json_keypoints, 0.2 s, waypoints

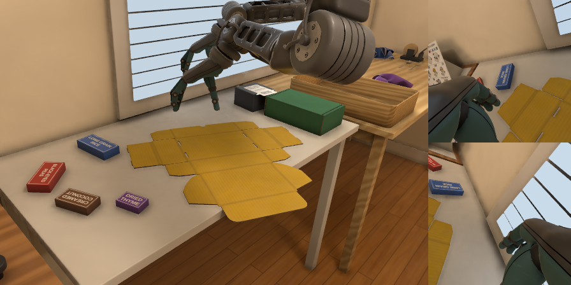R 296 -229 917, 0 0 -100, 100 0 0, 94, tips 15 -7 124, 21 101 126, 4 101 125, -13 102 122. L 292 73 914, -1 0 -100, -100 1 1, 93, tips 15 7 124, 21 -101 126, 4 -101 125, -13 -102 122. Base. Camera 249 986 1271, -1 -89 -46, -100 -1 4
{"right": {"points": [295.8, -229.2, 1037.0, 239.1, -229.1, 916.9, 352.6, -229.0, 917.0], "thumb": [14.9, -7.2, 124.5], "index": [21.1, 101.1, 125.7], "middle": [4.0, 101.4, 125.3], "ring": [-12.5, 101.7, 121.7]}, "left": {"points": [293.0, 73.7, 1033.5, 235.3, 73.9, 914.0, 348.7, 73.0, 913.1], "thumb": [15.0, 7.2, 124.5], "index": [21.1, -101.1, 125.7], "middle": [4.0, -101.2, 125.3], "ring": [-12.5, -101.9, 121.6]}, "base": [0.0, 0.0, 0.000]}

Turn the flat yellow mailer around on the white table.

{"right": {"points": [296.1, -228.8, 1036.9, 239.2, -228.9, 916.9, 352.9, -228.8, 916.9], "thumb": [14.9, -7.6, 124.7], "index": [21.1, 100.4, 125.5], "middle": [3.9, 101.6, 125.3], "ring": [-12.6, 101.7, 121.6]}, "left": {"points": [292.8, 74.5, 1033.8, 235.0, 74.4, 914.3, 348.5, 73.5, 913.3], "thumb": [15.1, 7.5, 124.8], "index": [21.1, -100.5, 125.5], "middle": [4.0, -101.5, 125.3], "ring": [-12.6, -101.9, 121.6]}, "base": [34.1, 36.0, -0.126]}
